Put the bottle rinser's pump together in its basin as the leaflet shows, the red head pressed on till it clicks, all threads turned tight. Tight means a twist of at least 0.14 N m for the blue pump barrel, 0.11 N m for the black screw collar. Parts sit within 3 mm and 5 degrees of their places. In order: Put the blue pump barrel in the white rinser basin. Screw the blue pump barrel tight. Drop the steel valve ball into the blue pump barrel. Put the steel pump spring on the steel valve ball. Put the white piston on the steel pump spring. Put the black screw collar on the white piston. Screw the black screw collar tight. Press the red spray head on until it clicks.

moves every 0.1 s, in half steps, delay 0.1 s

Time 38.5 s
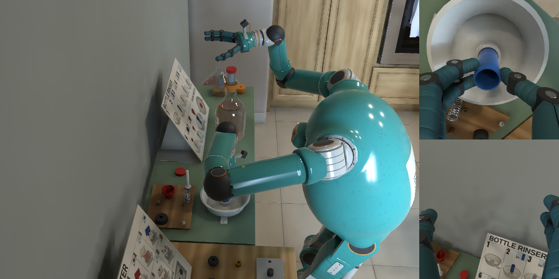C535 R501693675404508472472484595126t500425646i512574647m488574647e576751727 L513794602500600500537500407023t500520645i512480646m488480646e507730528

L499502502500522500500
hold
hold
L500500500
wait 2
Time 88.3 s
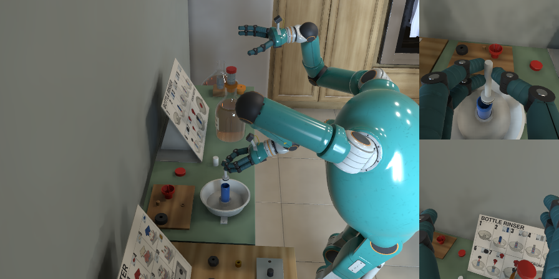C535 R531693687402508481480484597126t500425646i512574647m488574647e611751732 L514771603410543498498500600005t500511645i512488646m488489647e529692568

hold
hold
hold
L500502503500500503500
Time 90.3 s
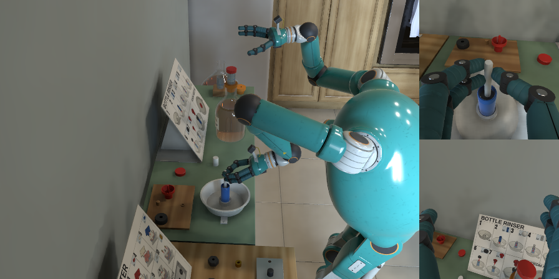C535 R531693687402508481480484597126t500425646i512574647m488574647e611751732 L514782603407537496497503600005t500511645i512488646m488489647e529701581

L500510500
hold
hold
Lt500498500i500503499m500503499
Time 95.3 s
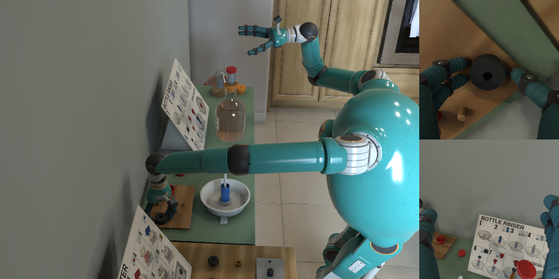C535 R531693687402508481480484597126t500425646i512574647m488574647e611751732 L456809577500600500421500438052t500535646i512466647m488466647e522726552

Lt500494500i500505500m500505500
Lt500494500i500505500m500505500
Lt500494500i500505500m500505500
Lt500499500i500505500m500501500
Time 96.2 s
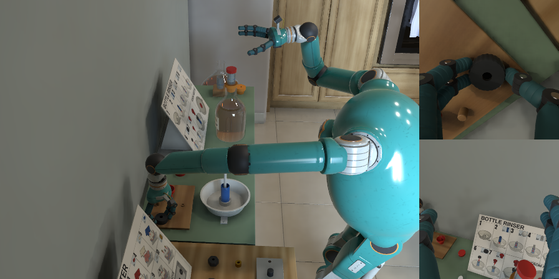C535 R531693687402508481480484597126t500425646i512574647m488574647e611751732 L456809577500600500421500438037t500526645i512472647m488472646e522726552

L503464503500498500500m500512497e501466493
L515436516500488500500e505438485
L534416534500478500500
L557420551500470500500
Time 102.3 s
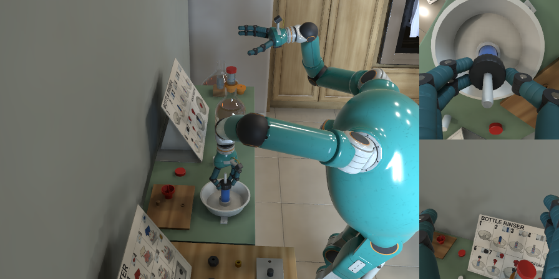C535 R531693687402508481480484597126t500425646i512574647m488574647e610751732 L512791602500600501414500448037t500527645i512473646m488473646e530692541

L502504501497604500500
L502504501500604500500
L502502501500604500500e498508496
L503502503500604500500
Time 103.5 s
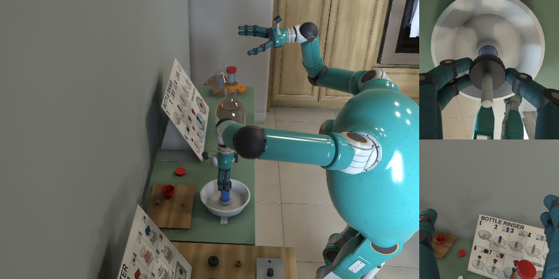C535 R531693687402508481480484597126t500425646i512574647m488574647e611751732 L512791603500600500525500597037t500527645i512473646m488473646e528700537

L504504498500604500500
L503504497500604500500e499508492
L503502497500604500500
L503504497498602499500
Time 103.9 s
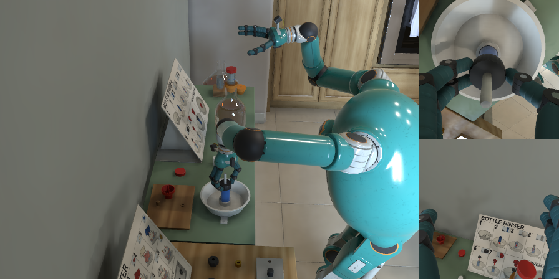C535 R531693687402508481480484597126t500425646i512574647m488574647e611751732 L513791603500600500587500550037t500527645i512473646m488473646e528701536

L501504496498602499500t500486497i500512497e500506494
L501504496498604499500
L501504496498604499500
L500504497500602500500e500506497
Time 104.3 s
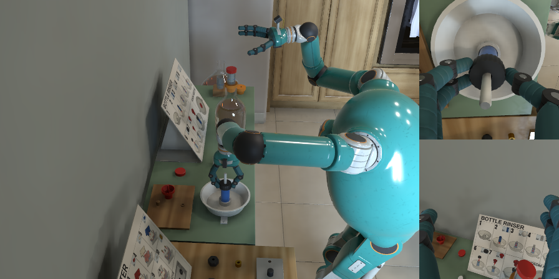C535 R531693687402508481480484597126t500425646i512574647m488574647e611751732 L513791603500600500596500474037t500526646i512473646m488472646e528703535

L500504497500604500500
L500504497498596499500
L500504497498560499500
hold
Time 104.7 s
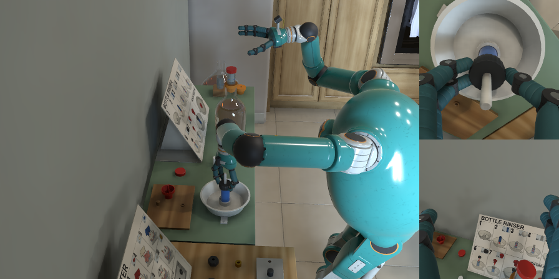C535 R531693687402508481480484597126t500425646i512574647m488574647e611751732 L513791602500600500555500417037t500526646i512473646m488472646e527704534

hold
hold
L500500500500500500500
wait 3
L501502498500498500500t500492498i500507498m500507499
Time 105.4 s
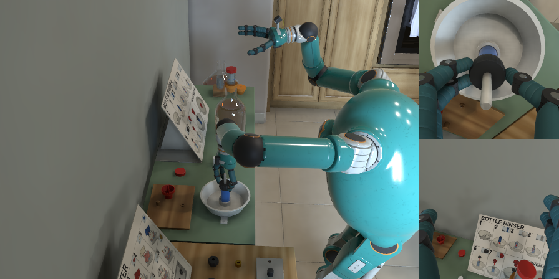C535 R531693687402508481480484597126t500425646i512574647m488574647e611751732 L513791602500600500551500414037t500527646i512473646m488472646e527705534

L501504498500496500500t500499500i500501500m500501500
Lt500501500i500499500m500499500
L500504500500490500500t500503500i500498500m500498500
L500504500500448500500t500504500i500497500m500497500
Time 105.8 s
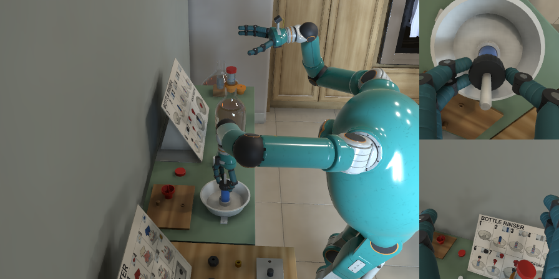C535 R531693687402508481480484597126t500425646i512574647m488574647e611751732 L513791602500600500553500416040t500528646i512471647m488471647e527705534

L500502500500404500500i500497500m500497500
L500500500500386500500e502490504
L499498502500384500500t500502500i500499500m500501500
L500498503502384501500m500501500
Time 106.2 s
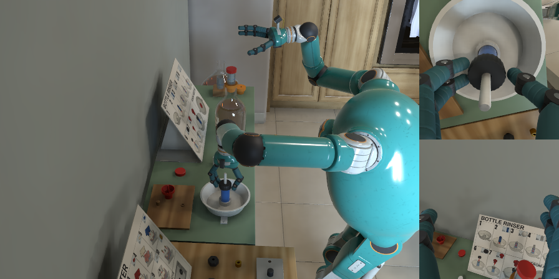C535 R531693687402507481480484597126t500425646i512574647m488574647e611751732 L513792602500600500595500470046t500531646i512468647m488468647e527704535

L502502501502382501500e500492506
L499500502500382500500
L499500502500384500500
L499500502500382500500e500490506
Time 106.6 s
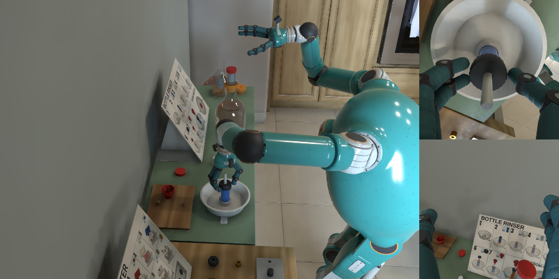C535 R531693687402508481480484597126t500425646i512574647m488574647e611751732 L513792603500600500583500556047t500532646i512468647m488469647e528703536

L499500502502382501500
L499500502502384501500
L500498500500384500500e503488503
L500500500500382500500
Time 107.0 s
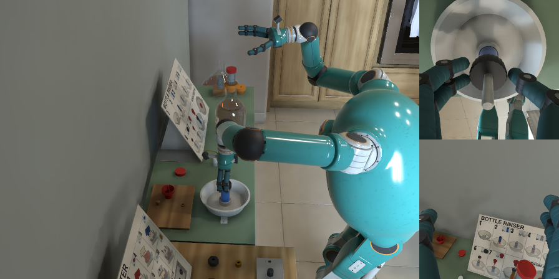C535 R531693687402508481480484597126t500425646i512574647m488574647e610751732 L512792603500600500509500600047t500532646i512468647m488469647e528701537

L499500502500382500500
L498502499500382500500e502488507
L498500499500382500500
L500500500502384501500
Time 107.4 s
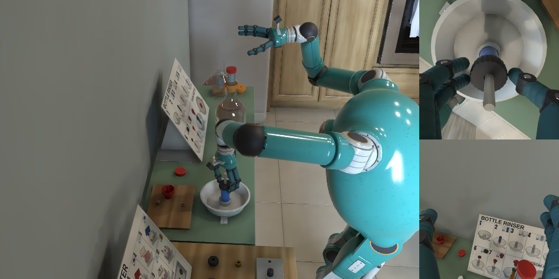C535 R531693687402508481480484597126t500425646i512574647m488574647e611751732 L512792603500600500428500569047t500532646i512468647m488469647e528699538

L501500498500384500500e503486505
L501500498500382500500
L500500500500382500500
L500500500500382500500e502488510
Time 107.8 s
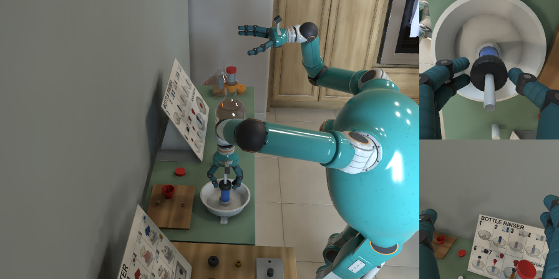C535 R531693687402508481480484597126t500425646i512574647m488574647e611751732 L512792603500600500401500487047t500532646i512468647m488469647e529696540

L500500500502392501500
L500500500502432501500
L498500499500476500500
L498500499
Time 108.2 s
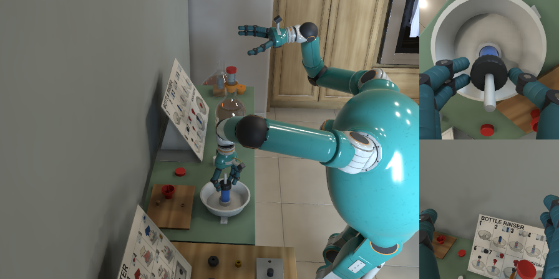C535 R531693687402508481480484597126t500425646i512574647m488574647e611751732 L512792603500600500428500430047t500532646i512468647m488469647e529694541

hold
Lt500495500i500504500m500504500
Lt500494500i500505500m500505500
L500500500500502500500t500494500i500505500m500505500
L500500500500504500500t500499500i500505500m500505500
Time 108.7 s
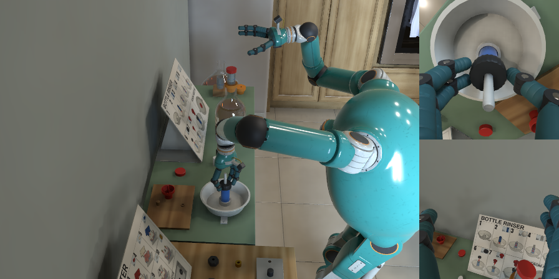C535 R531693687402508481480484597126t500425646i512574647m488574647e611751732 L512792603500600500428500431040t500529646i512472647m488472647e529694541

L500500500500512500500t500498499i500501500m500501500
L500500500500546500500t500492498i500504499m500504499
L500502500500582500500t500486496i500508498m500508498e500504494
L500502500500602500500t500483495i500511497m500511497
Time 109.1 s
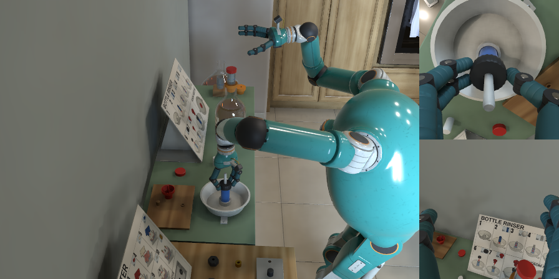C535 R531693687402508481480484597126t500425646i512574647m488574647e611751732 L512792603500600500413500451038t500528646i512473647m488473647e529695540

L502500501498608499500
L502500501498608499500i500511497m500512497
L502500501500608500500m500511497
L503500500500610500500e498508496
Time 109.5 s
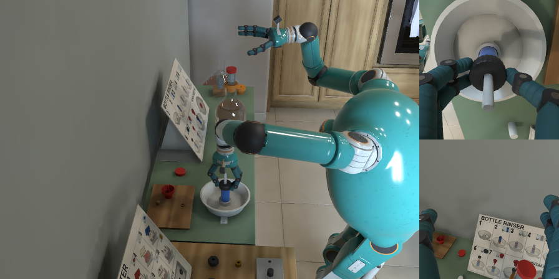C535 R531693687402508481480484597126t500425646i512574647m488574647e611751732 L512792603500600500404500529037t500527646i512473646m488473646e528697539

L503500500500610500500
L503500500500608500500
L503500500500608500500e500504497
L503500500500610500500
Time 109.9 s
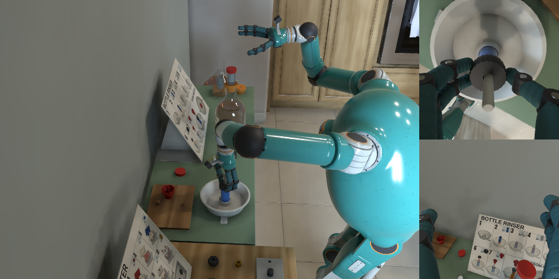C535 R531693687402508481480484597126t500425646i512574647m488574647e611751732 L512792603500600500457500590037t500527646i512473646m488473646e528700538

L503500500500610500500
L501500498500608500500
L501500498499608502500e500506494
L501500498499610502500
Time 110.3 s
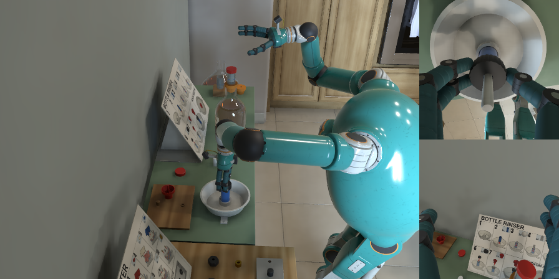C535 R531693687402508481480484597126t500425646i512574647m488574647e611751732 L512792603500600500537500593037t500527646i512473646m488473646e528702536

L501500498498610499500
L501500498498608499500e500504497
L501500498500608500500
L501500498500610500500
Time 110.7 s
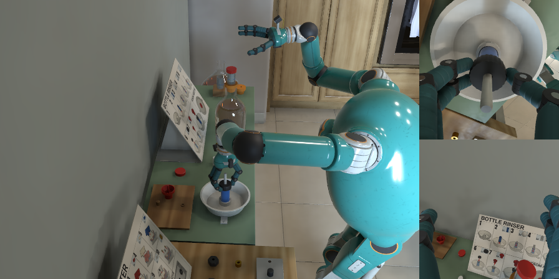C535 R531693687402508481480484597126t500425646i512574647m488574647e611751732 L513792603500600500594500535036t500527646i512473646m488473646e527703536

L501500498500610500500e500504497
L500500497500608500500
L498500499500608500500
L498500499500610500500
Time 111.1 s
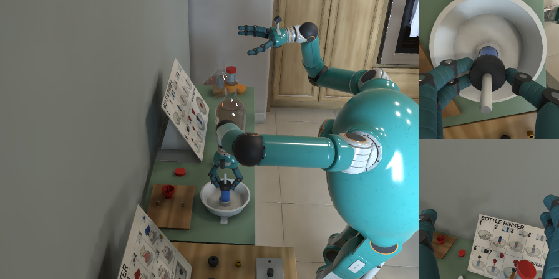C535 R531693687402508481480484597126t500425646i512574647m488574647e611751732 L513792603500600500589500454036t500527645i512473646m488473646e527704535

L498500499500602500500e500502497
L500500500499562502500
L500500500499522502500
hold
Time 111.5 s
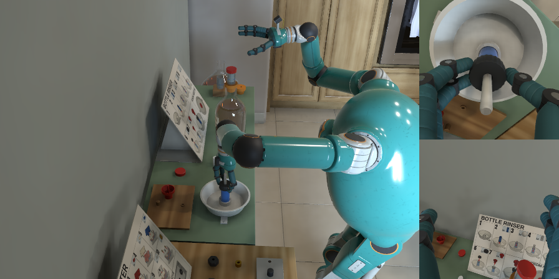C535 R531693687402508481480484597126t500425646i512574647m488574647e611751732 L513792602500600500548500412036t500527645i512473646m488473646e527705534

hold
L500500500500498500500t500489497i500508498m500509498
Lt500496499i500503499m500503499
L500500500500496500500t500501500i500499500m500499500
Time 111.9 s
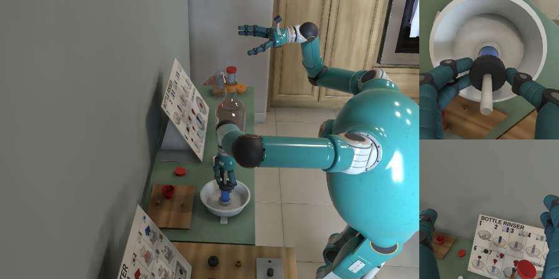C535 R531693687402508481480484597126t500425646i512574647m488574647e611751732 L513792602500600500548500412037t500527645i512473646m488473646e527705534

L500500500500488500500t500502500i500498500m500498500
L500500500500452500500t500503500i500497500m500497500
L500500500500414500500t500503500i500497500m500497500
L502500501501396498500i500497500e500492506
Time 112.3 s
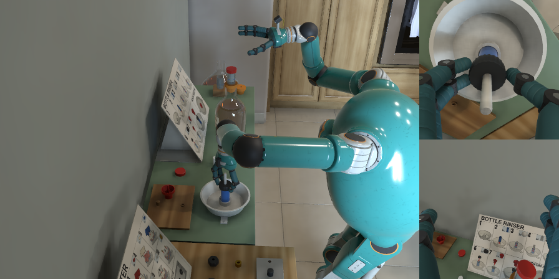C535 R531693687402508481480484597126t500425646i512574647m488574647e611751732 L513792602500600500569500428042t500530646i512470646m488470646e527705534

L502500501501392498500t500502500i500499500m500499500
L500500500500392500500t500502500
L500500500500392500500
L500500503502392501500e502486507
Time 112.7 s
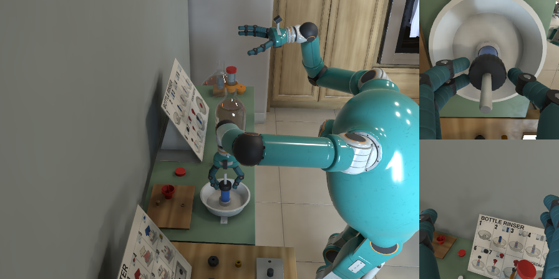C535 R531693687402508481480484597126t500425646i512574647m488574647e611751732 L513793602500600500600500501046t500532646i512469646m488469646e527704535

L500500503502392501500
L500498500500392500500
L500500500500392500500
L499500502500392500500
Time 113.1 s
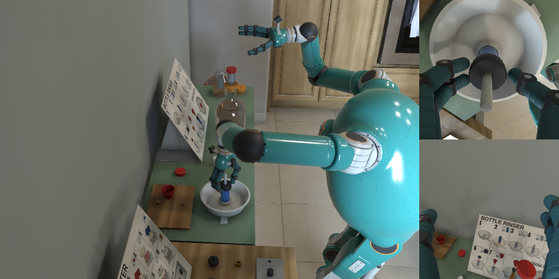C535 R531693687402508481480484597126t500425646i512574647m488574647e611751732 L513792603500600500567500574047t500533646i512469646m488469646e528702536

L499500502500392500500e501490508
L498500499500392500500
L498500499500392500500
L498500499500390500500e502488507
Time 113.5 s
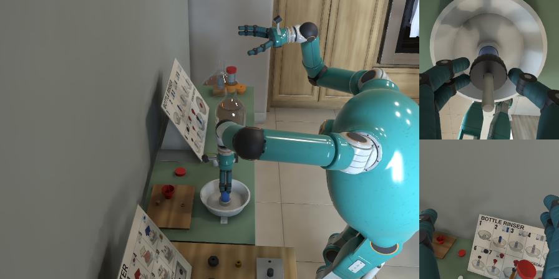C535 R531693687402508481480484597126t500425646i512574647m488574647e611751732 L513792603500600500491500600047t500533646i512469646m488469646e528701537

L500500500500392500500
L500500500500392500500
L500500500500392500500
L498500499500392500500e502488507
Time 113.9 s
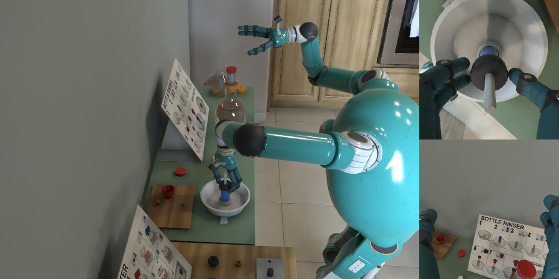C535 R531693687402508481480484597126t500425646i512574647m488574647e611751732 L512792603500600500421500561047t500533646i512469646m488469646e528699538

L501500498500392500500
L500500500500392500500
L500500500500392500500e503486508
L501500498500392500500
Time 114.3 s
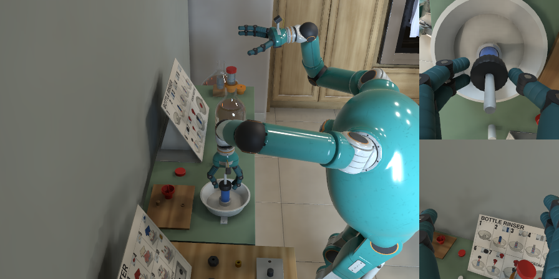C535 R531693687402508481480484597126t500425646i512574647m488574647e610751732 L512793603500600500401500483047t500533646i512469646m488469646e528697539

L500498500502398501500
L501502498500436500500
hold
hold
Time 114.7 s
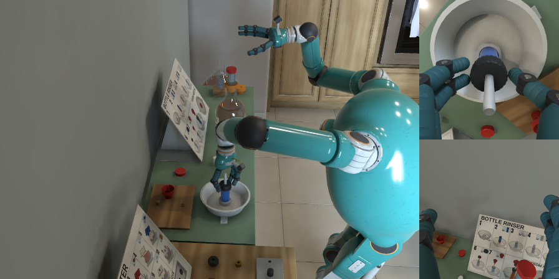C535 R531693687402508481480484597126t500425646i512574647m488574647e611751732 L513792603500600500428500431047t500533646i512469646m488469646e529694541

hold
Lt500495500i500505500m500505500
L500500500500502500500
L500500500500504500500t500495500
L500500500500512500500t500501500i500505500m500501500
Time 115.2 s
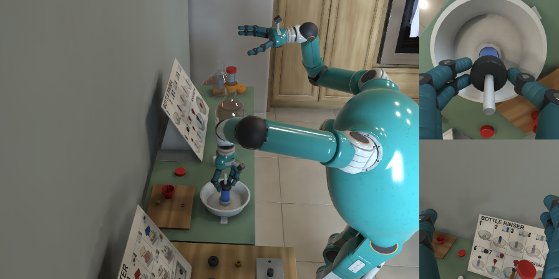C535 R531693687402508481480484597126t500425646i512574647m488574647e611751732 L512792602500600500427500432041t500530646i512472646m488472647e529694541

L500500500500546500500t500501500m500499500
L500500500500582500500t500496499i500501500m500502500
L500502500500600500500t500490498i500504499m500506499e497510497
L499502502500608500500t500486497i500508498m500510498
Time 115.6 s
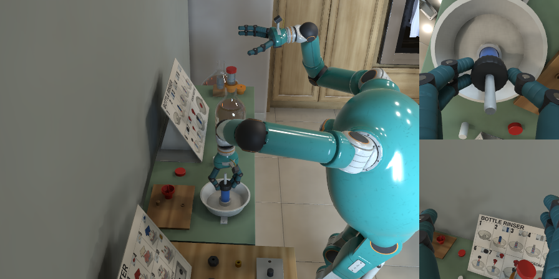C535 R531693687402508481480484597126t500425646i512574647m488574647e611751732 L512792602500600500405500469040t500530646i512474647m488472647e529696539

L500500503500610500500t500485496i500511497m500511497
L500500503500608500500t500485496i500512497m500511497e498508496
L502500501500608500500
L503500503499610502500
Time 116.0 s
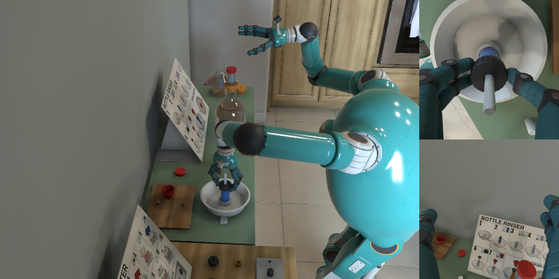C535 R531693687402508481480484597126t500425646i512574647m488574647e611751732 L512793603500600500413500549037t500528646i512474646m488474646e528698538

L503500503500610500500e498506499
L503500503498608499500
L504500501500608500500
L504500501500610500500
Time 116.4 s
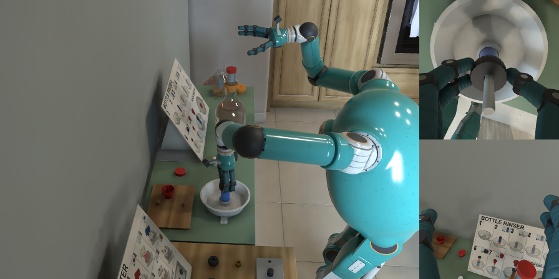C535 R531693687402508481480484597126t500425646i512574647m488574647e611751732 L512793603500600500477500597037t500528646i512474646m488474646e528700538

L504500501498610499500e498506499
L503500500498610499500
L504500498500608500500
L504500498500608500500e500506494
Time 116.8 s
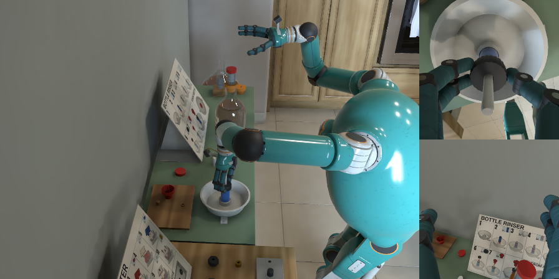C535 R531693687402508481480484597126t500425646i512574647m488574647e611751732 L512793603500600500557500582037t500528646i512474647m488474646e527702537

L504500498498610499500
L504500498498610499500
L503500497498608499500e501504493
L503500497500608500500
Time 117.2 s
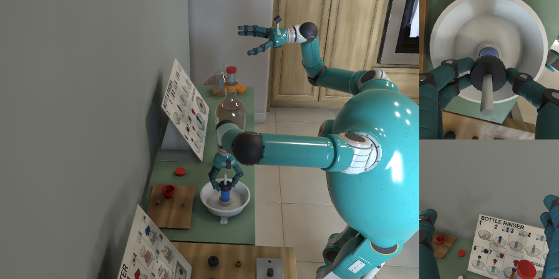C535 R531693687402508481480484597126t500425646i512574647m488574647e610751732 L513793603500600500599500514037t500527645i512474647m488473646e527704536

L503502497500608500500
L501500496498610499500e500504497
L501500496498610499500
L500500497499600502500
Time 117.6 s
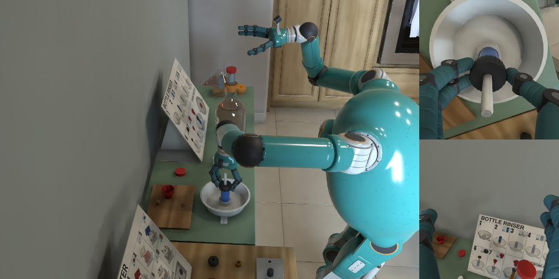C535 R531693687402508481480484597126t500425646i512574647m488574647e611751732 L513793603500600500577500436037t500527645i512474647m488473646e527705535

L500500497499562502500
L500500497498522499500
hold
hold
